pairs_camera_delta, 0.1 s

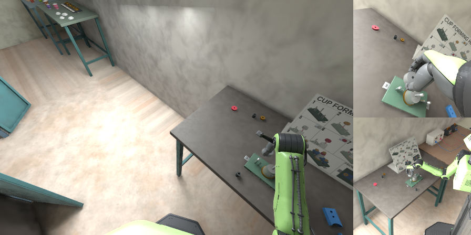R 410 147 683, -4 64 77, 73 -50 46, 33, tips 15 21 125, 23 67 125, 6 70 125, -10 43 56. Base. Camera 752, 0 -62 -78

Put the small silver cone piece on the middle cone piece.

position x=+20 y=+22 z=-38 rotation rx=+0.5 ry=+5.8 rz=+5.0 grip=-15 thumb thumb_x=+1 thumb_y=+21 thumb_z=-5 index index_x=-1 index_y=-9 index_z=-3 middle middle_x=+0 middle_y=-11 middle_z=-3 ring ring_x=+0 ring_y=+0 ring_z=+0 | base forward=+0 left=+0 turn_left=+0.0
